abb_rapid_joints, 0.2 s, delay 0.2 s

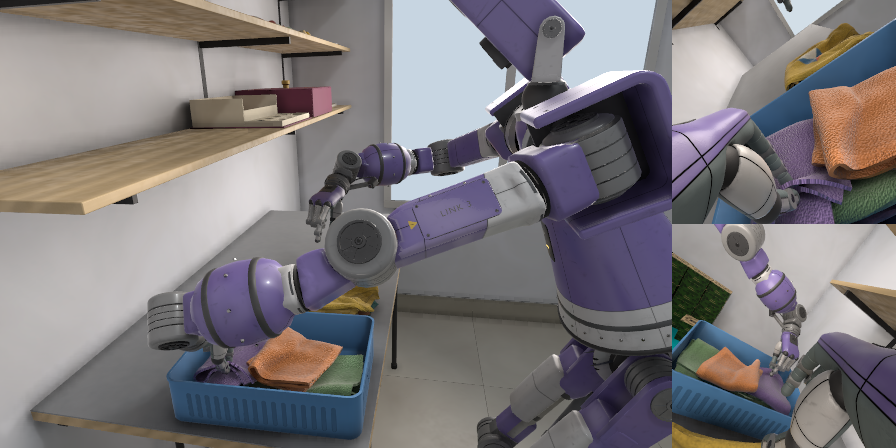R joints 75 56 -57 95 120 -52 -62, 502 -129 211, 9 40 -91, 20 89 41, 27, tips 15 18 124, 15 77 126, 7 43 75, -10 40 66. L joints 87 17 -31 13 84 -81 -103, 612 196 78, 3 -18 -98, -15 97 -18, 0, tips 16 -37 123, 16 -55 124, 6 -45 63, -10 -43 56. Torso joints 454. Base. Camera 252 808 569, 22 -92 -32, -98 -22 -3
T_ROB_R: MoveAbsJ [74.8,55.6,-57.1,95.0,120.0,-51.9,-62.2], vmax, fine, tool0;
T_ROB_R: g_MoveTo 27.2;
T_ROB_R: Set_thumb [14.5,17.6,124.1];
T_ROB_R: Set_index [15.1,76.5,125.6];
T_ROB_R: Set_middle [6.6,43.2,74.7];
T_ROB_R: Set_ring [-9.9,40.3,66.0];
T_ROB_L: MoveAbsJ [87.2,16.8,-31.1,12.6,84.5,-81.0,-102.5], vmax, fine, tool0;
T_ROB_L: g_MoveTo 0.0;
T_ROB_L: Set_thumb [15.9,-37.2,123.2];
T_ROB_L: Set_index [16.4,-54.6,124.1];
T_ROB_L: Set_middle [6.1,-45.0,62.6];
T_ROB_L: Set_ring [-9.9,-42.7,56.0];
Set_torso [454.0];
Set_base [0.0,0.0,0.0];

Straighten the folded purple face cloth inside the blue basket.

T_ROB_R: MoveAbsJ [74.7,55.6,-57.1,94.9,120.0,-51.9,-62.3], vmax, fine, tool0;
T_ROB_R: g_MoveTo 27.5;
T_ROB_R: Set_thumb [14.6,17.4,124.1];
T_ROB_R: Set_index [15.2,76.6,125.6];
T_ROB_R: Set_middle [6.6,43.2,74.8];
T_ROB_R: Set_ring [-9.9,40.3,66.1];
T_ROB_L: MoveAbsJ [87.9,16.7,-33.4,11.1,86.7,-80.4,-102.9], vmax, fine, tool0;
T_ROB_L: g_MoveTo 0.5;
T_ROB_L: Set_thumb [16.1,-46.2,120.1];
T_ROB_L: Set_index [17.4,-45.8,120.9];
T_ROB_L: Set_middle [6.0,-45.1,62.6];
T_ROB_L: Set_ring [-9.8,-41.9,55.8];
Set_base [-0.2,0.0,0.0];
